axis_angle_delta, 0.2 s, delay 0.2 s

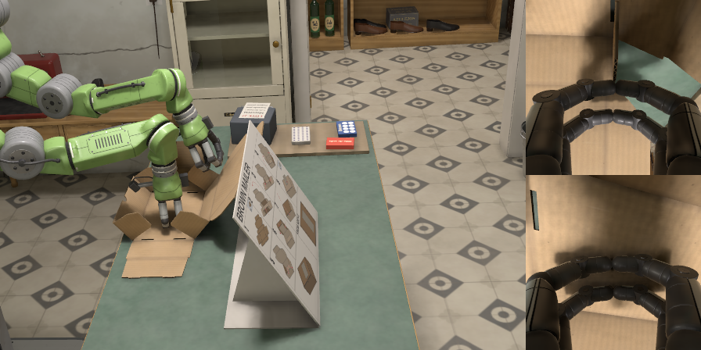R 553 -30 -3, 0 2 -100, -25 97 1, 0, tips 18 -8 128, 18 7 128, -18 7 128, -18 -8 128. L 652 114 80, 38 1 -93, -1 100 0, 0, tips 19 8 130, 18 -5 130, -18 -6 130, -18 6 130. Base. Camera 928 -1497 949, -8 87 -49, 100 6 -6

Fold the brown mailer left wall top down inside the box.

right position: -0.2 0.0 -0.7; rotation: 0.29 0.95 0.13 0.4; thumb: 0.0 1.3 -0.7; index: 0.0 -1.9 -1.2; middle: 0.0 -1.9 -1.3; ring: 0.0 1.9 -1.2
left position: -3.7 -0.1 -0.7; rotation: 0.01 -1.00 0.00 10.3; thumb: 0.0 -0.1 -0.1; index: 0.0 0.2 -0.1; middle: 0.0 0.2 -0.1; ring: 0.0 -0.2 -0.1
base: 0.0 0.0 0.0
